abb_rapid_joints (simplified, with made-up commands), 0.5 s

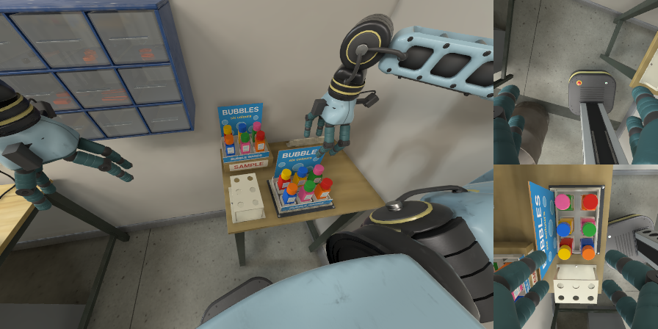R joints 28 113 -9 126 -63 93 47, 331 -364 283, 3 -1 -100, -96 29 -3, 60, tips 19 -38 131, 19 38 131, -19 38 131, -19 -38 131. L joints 119 44 -94 105 -66 100 -27, 423 153 316, 0 0 -100, 0 -100 0, 112, tips 19 66 131, 19 -66 131, -19 -66 131, -19 66 131. Torso joints 661. Base. Camera 122 -36 578, 58 -30 -76, -46 -89 0
T_ROB_R: MoveAbsJ [27.6,112.5,-9.1,126.4,-63.3,92.5,47.0], v10, fine, tool0;
T_ROB_R: g_MoveTo 59.7;
T_ROB_R: Set_thumb [18.5,-37.7,131.4];
T_ROB_R: Set_index [18.6,38.2,130.9];
T_ROB_R: Set_middle [-18.6,37.7,131.3];
T_ROB_R: Set_ring [-18.6,-38.3,130.9];
T_ROB_L: MoveAbsJ [118.7,43.9,-93.7,105.1,-65.7,100.2,-27.3], v10, fine, tool0;
T_ROB_L: g_MoveTo 111.7;
T_ROB_L: Set_thumb [18.6,66.1,131.0];
T_ROB_L: Set_index [18.6,-66.1,131.1];
T_ROB_L: Set_middle [-18.6,-66.1,131.0];
T_ROB_L: Set_ring [-18.6,66.1,131.0];
Set_torso [661.1];
Set_base [0.0,0.0,0.0];

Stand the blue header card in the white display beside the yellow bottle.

Stop;
